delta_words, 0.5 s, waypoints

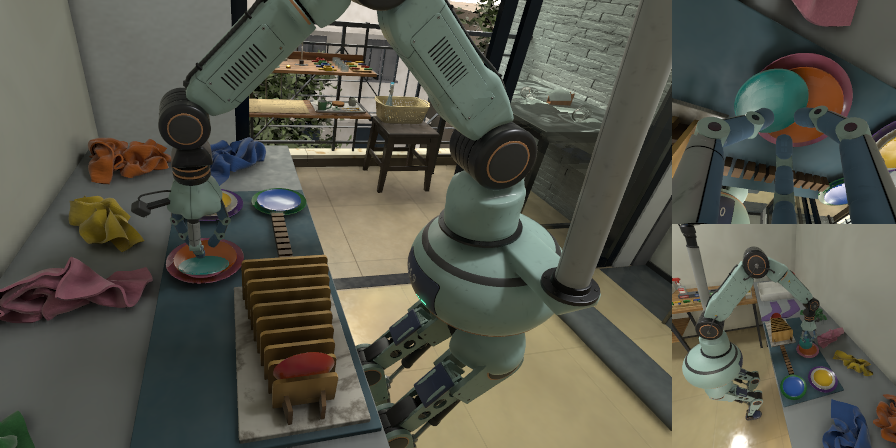R -212 466 634, -1 99 10, -14 -10 99, 24, tips 0 -20 147, 18 10 147, -18 10 147. Base. Camera 548, 5 53 85, 100 -9 0

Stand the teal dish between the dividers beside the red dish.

R right 6 up 10 near 48 tipaway 26 tipleft 3 open 1t500500500i501500500m500499500 B500500500
